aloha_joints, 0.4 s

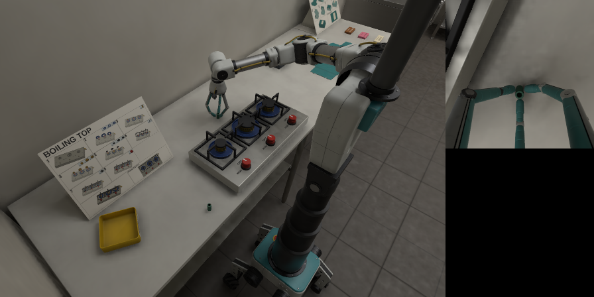R joints 67 34 -86 86 71 -80 53, 624 -183 28, 0 0 -100, 100 -1 0, 21, tips 0 -16 200, 15 8 200, -15 9 199. Torso joints 496. Base. Camera -93 636 946, 43 -52 -73, -76 -65 1
[1.167, 0.600, -1.501, 1.494, 1.237, -1.390, 0.919, 0.12, 0.000, -0.016, 0.200, 0.015, 0.008, 0.200, -0.015, 0.009, 0.199, 0.496, 0.000, 0.000, 0.000]

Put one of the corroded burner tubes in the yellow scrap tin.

[1.167, 0.601, -1.501, 1.494, 1.237, -1.390, 0.919, 0.00, 0.000, -0.009, 0.199, 0.008, 0.004, 0.199, -0.010, 0.005, 0.198, 0.496, 0.000, 0.000, 0.000]
